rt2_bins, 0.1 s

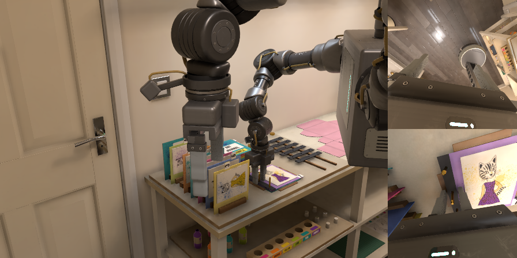R 376 -280 817, 0 -1 -100, -64 -77 0, 28. L 384 502 1247, 0 0 -100, 0 -100 0, 110. Base. Camera 258 1029 1521, 25 -90 -35, -97 -25 -4

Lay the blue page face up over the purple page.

0 128 128 132 128 128 128 172 128 128 128 128 128 128 0 128 128 128
